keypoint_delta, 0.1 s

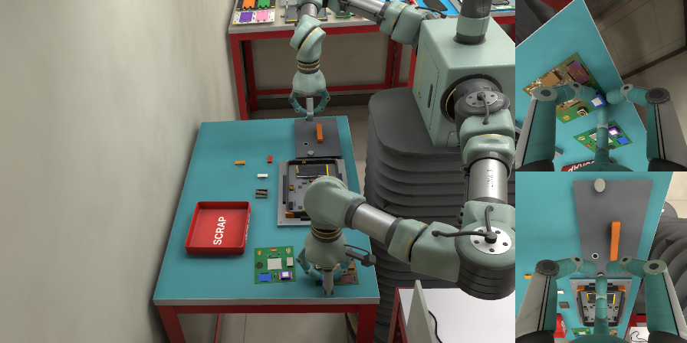R 89 730 1173, 0 100 0, 84 0 -55, 17, tips 0 -16 133, 14 9 133, -14 9 132. L 76 817 642, 0 100 0, -3 0 -100, 21, tips 0 17 130, 18 -7 132, -17 -7 132. Base. Camera 825, -5 62 78, 100 9 0

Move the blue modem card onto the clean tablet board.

R500500500504500498496500503t500500500i501500500m500500500 L481474502500499515499499485t500500500i492501496m507501496 B500500500
